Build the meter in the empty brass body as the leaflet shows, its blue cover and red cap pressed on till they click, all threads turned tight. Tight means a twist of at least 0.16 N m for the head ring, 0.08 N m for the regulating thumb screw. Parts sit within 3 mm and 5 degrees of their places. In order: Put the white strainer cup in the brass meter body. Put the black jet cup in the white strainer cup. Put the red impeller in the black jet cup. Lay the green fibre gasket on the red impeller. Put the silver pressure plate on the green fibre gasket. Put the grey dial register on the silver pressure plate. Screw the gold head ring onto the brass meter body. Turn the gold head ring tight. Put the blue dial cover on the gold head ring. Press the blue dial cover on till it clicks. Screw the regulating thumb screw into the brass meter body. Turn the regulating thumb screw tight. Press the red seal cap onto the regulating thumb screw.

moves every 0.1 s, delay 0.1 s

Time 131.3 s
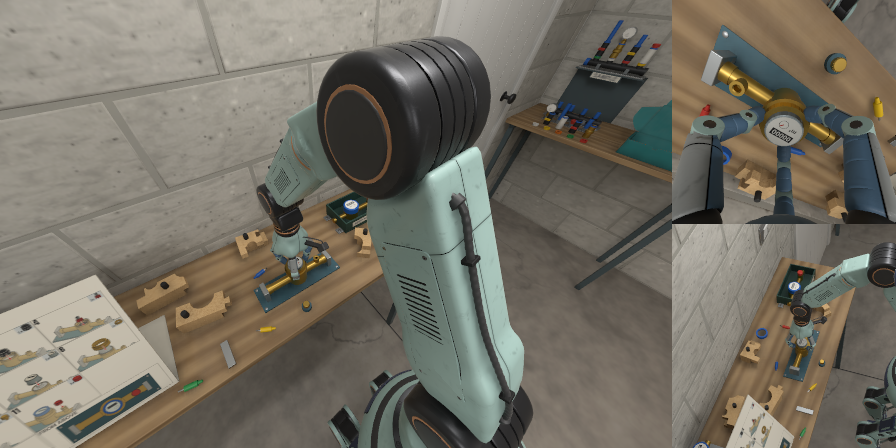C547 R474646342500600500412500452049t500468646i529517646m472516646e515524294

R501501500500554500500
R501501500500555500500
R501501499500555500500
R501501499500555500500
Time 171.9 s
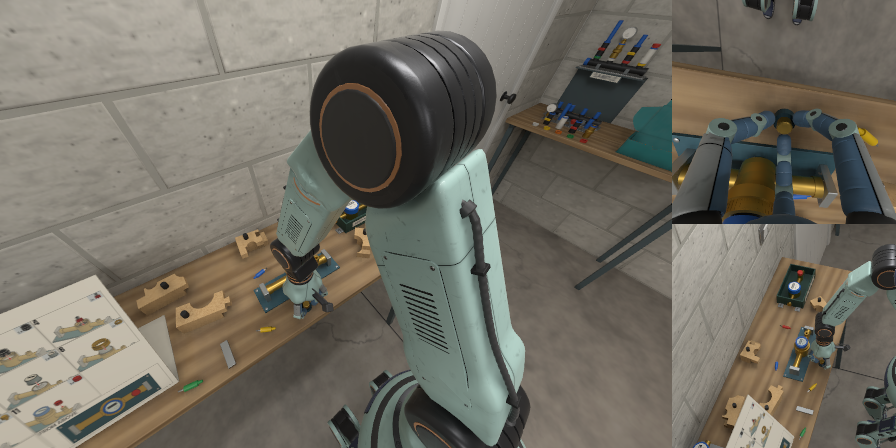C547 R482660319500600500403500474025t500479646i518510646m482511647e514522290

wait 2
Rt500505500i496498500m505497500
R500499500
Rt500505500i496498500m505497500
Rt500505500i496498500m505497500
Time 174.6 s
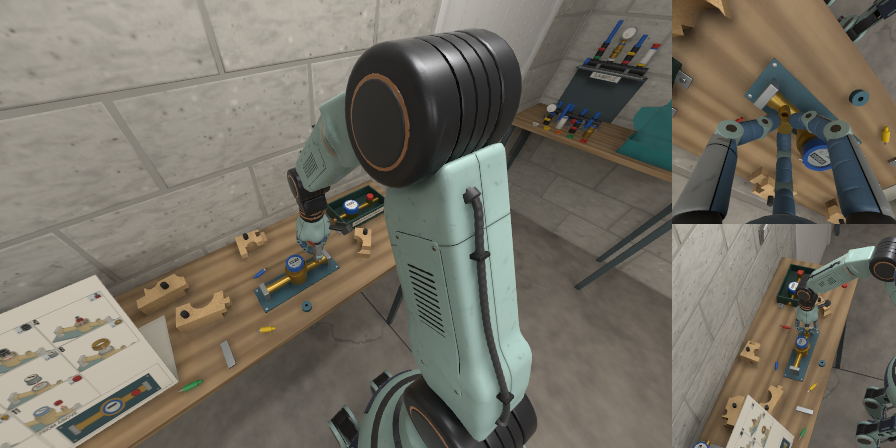C547 R488644351500600500432500426012t500486646i513508646m488507646e521523296

R500510500
R500510500
R500508500
R500505499
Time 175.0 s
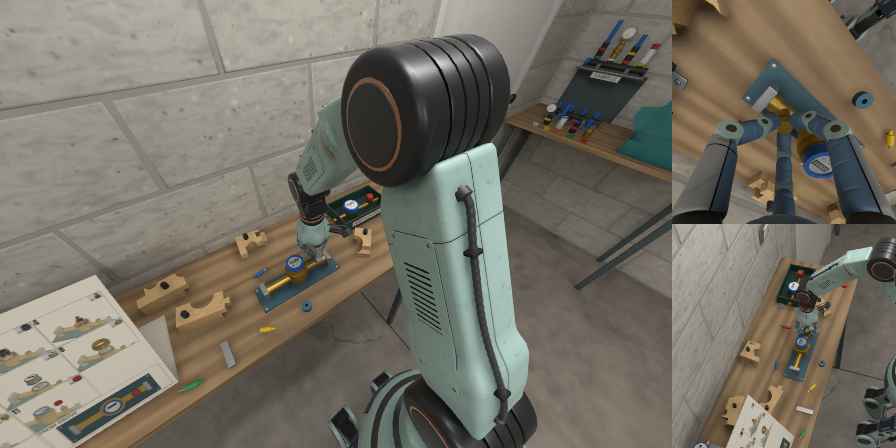C547 R488647351500600500432500427012t500486646i513508646m488507646e520524297

hold
hold
R501501500498511502500
R502501500496524504500i485492491m517493490
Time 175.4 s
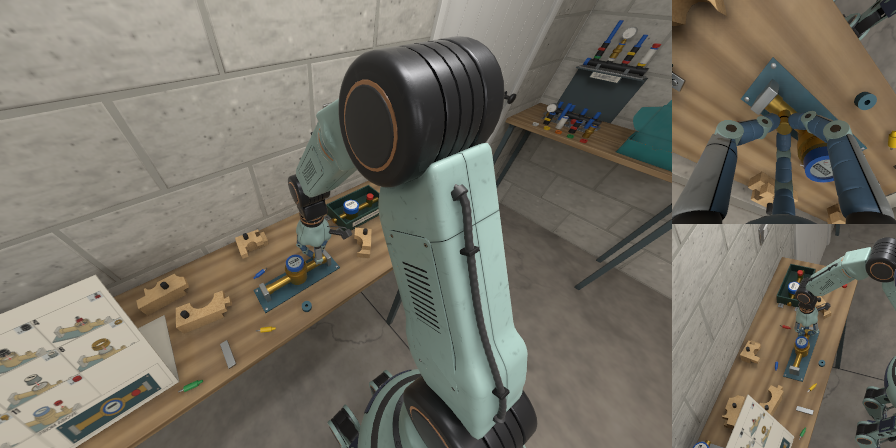C547 R488648351500600500432500427012t500486646i513507646m488507647e519524298

R502501500493538506500
R503502501490548507500
R503502501488552506500
R502501500487552503500t500510495m515490490
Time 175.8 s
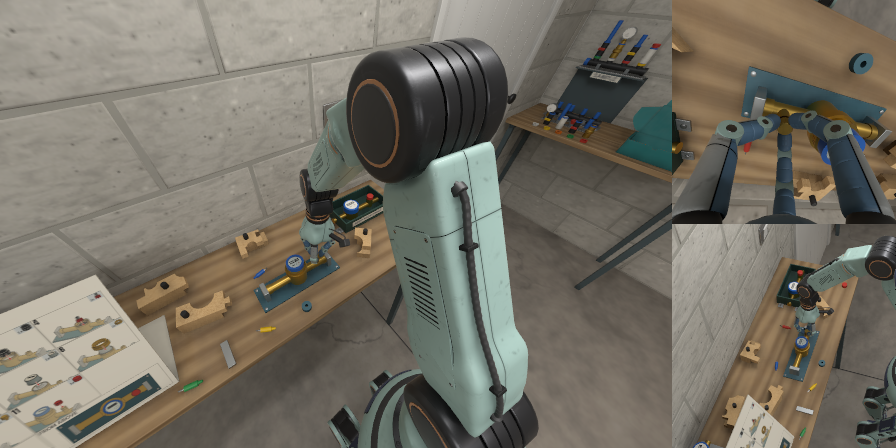C547 R488648352490599493405489471012t500487645i513507646m488508646e521525300

R501501499488553500500
R501501499490552496500t500509496i482492490m514488491
R501501499491552494500
R500501499491552494500
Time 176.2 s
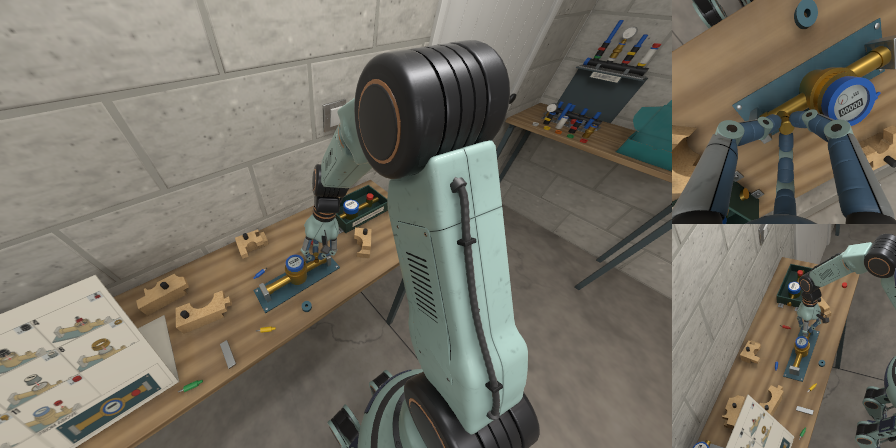C547 R488648351483598488413491548012t500488645i515507647m490509646e523526302

R500501500490552495500
R500501500490551495500i480493489m513489492
R500501499491552494500
R500501499491552494500
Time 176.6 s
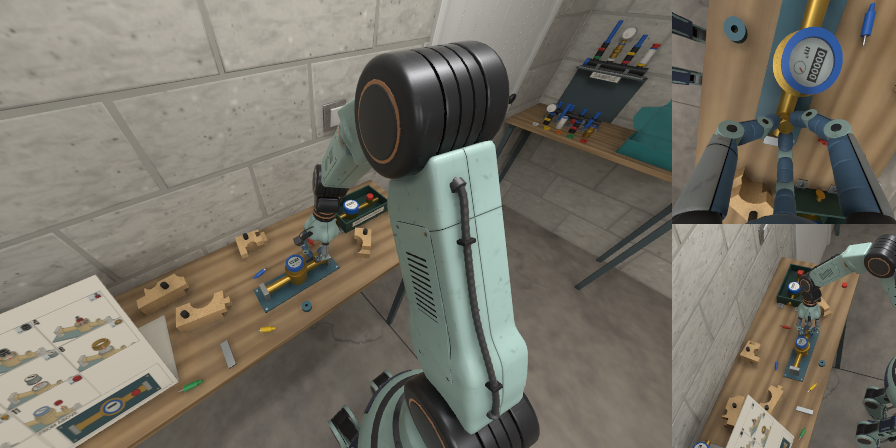C547 R488648351483598488471507596012t500487646i515507647m490508645e523526302

R500501500491552494500
R501501500490552494500t501511494i480494490m512490493
R501501500490552495500
R500501500491552494500
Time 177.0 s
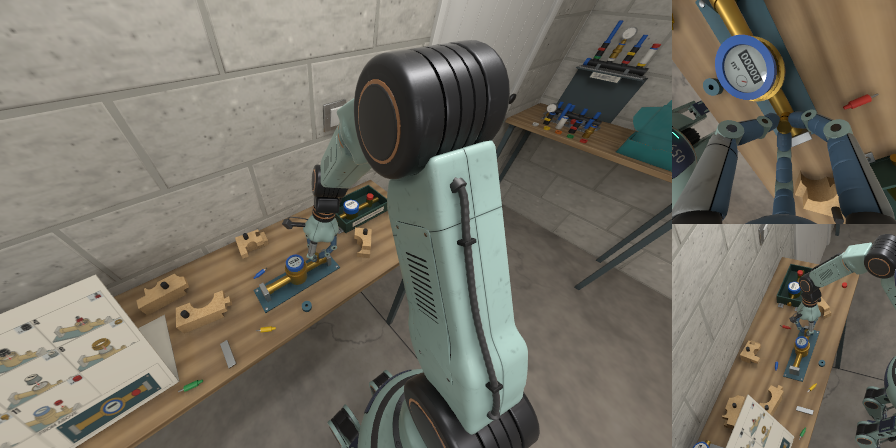C547 R488648351483598488556520580012t500485647i514506646m489506645e523526302

R500500499491551494500t501513493i482496491m513493493
R500500499491552494500
R501501499490553494500
R501501499490552494500t501513493i485495492m515493492
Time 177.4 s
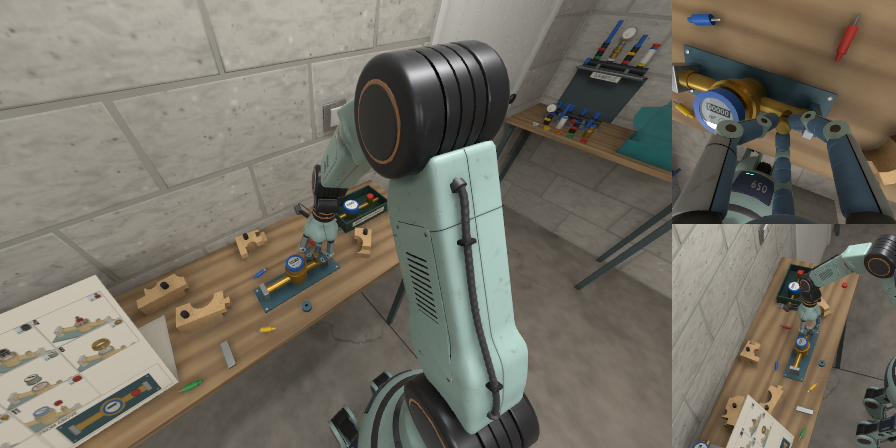C547 R488648351483598488595519525012t500485647i512507645m487505646e523525302

R501500499490552494500
R500500499491551494500
R500501500491552494500
R501501500491550494500t501513493i487494493m517493490
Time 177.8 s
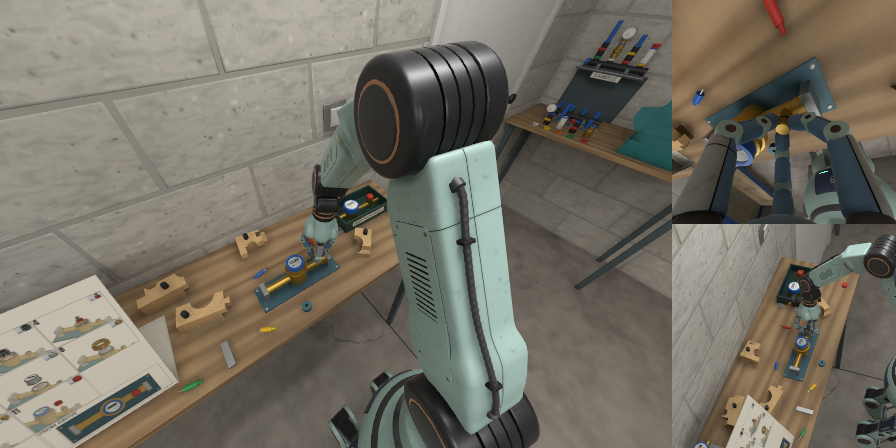C547 R488648351483598488585508448012t500485646i511507644m486505647e523526302

R501500499492541496500
R501500499494530497500
R501500499497516498500
Ri488492493m519493489
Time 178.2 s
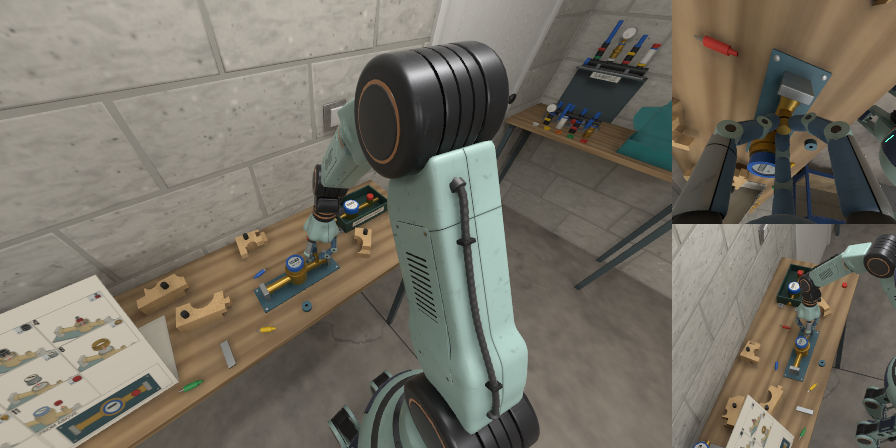C547 R488648351483598488537495407012t500486646i511508645m486506647e523526302

hold
hold
Rt500506497i494496497m510496495
R501500499500498500500t500499500i499500500m500499500
R501500499500497500500t500498500i502501500m498501500
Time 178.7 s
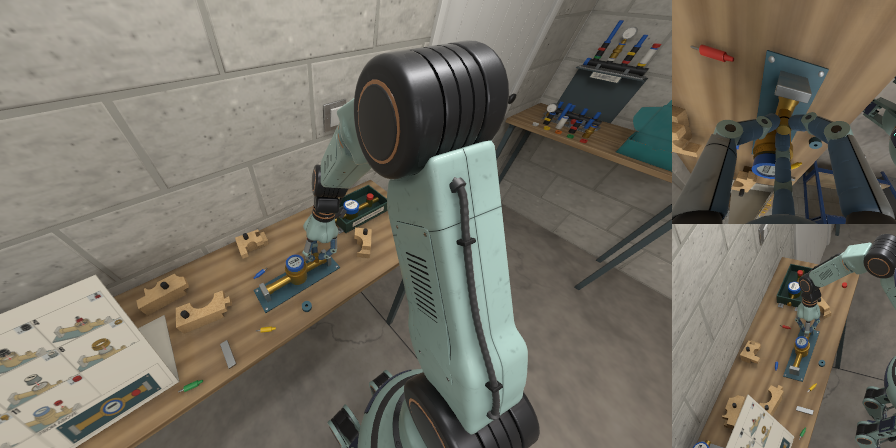C547 R488648351483598488536495407013t500486646i511508645m486506647e523526302

R500500500500496501500t500497500i503502500m497502500
R500499500502487502500
R500498500504475503500
R500497500507461505500t500499500i500500501m498502499
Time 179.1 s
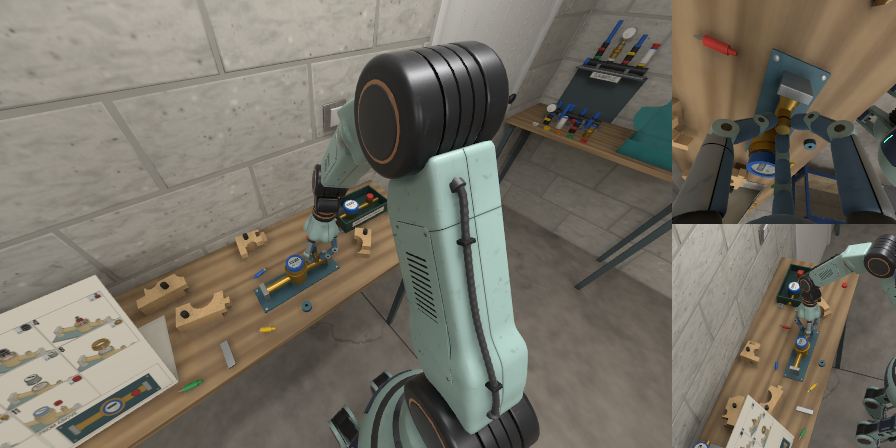C547 R488648351483598488549498413020t500482646i514510645m483508647e523526302

R501497500509451506500i501500500
R501498500510446506500i501500501m499502500
R500499500510444506500t500499501i502500501m500501500
R500499500509445507500
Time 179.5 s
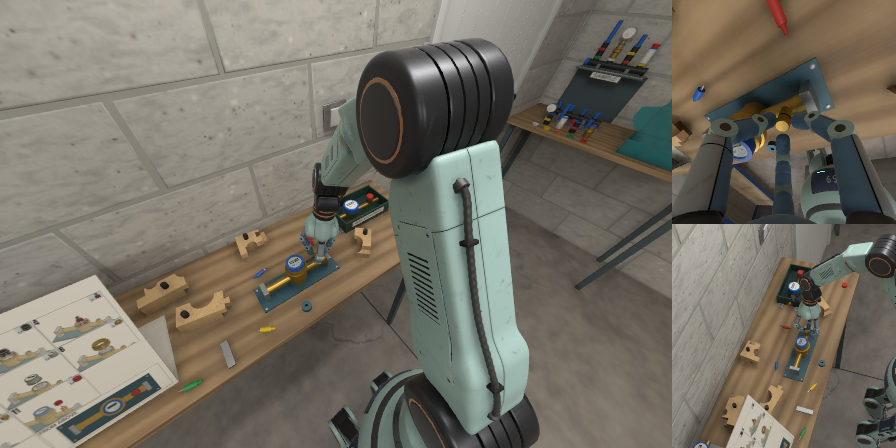C547 R488647351483598488594513469022t500482646i515510645m481509647e523525301

R500500500510444507500m501500500
R500500500510444507500t500499500i501500500
R500500500510444506500
R500500500510444506500
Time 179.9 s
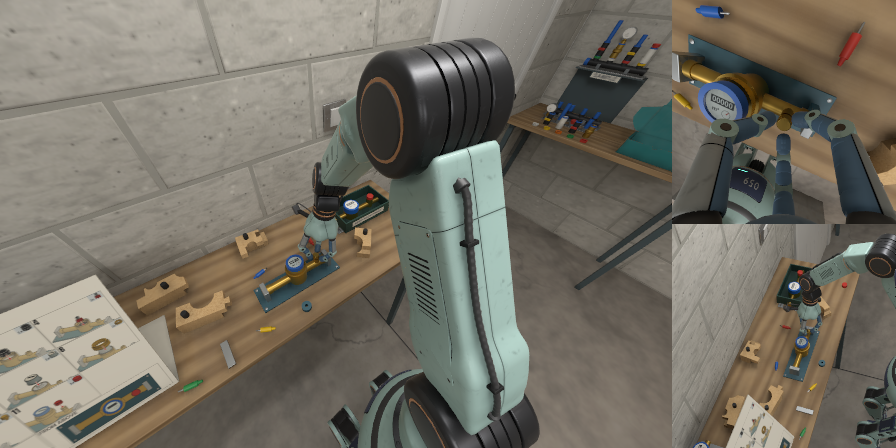C547 R488647351483598488583521551023t500480647i516510646m482510647e523525301

R500500500510444507500
R500500500509444507500
R500500500509444506500
R500500500510444506500
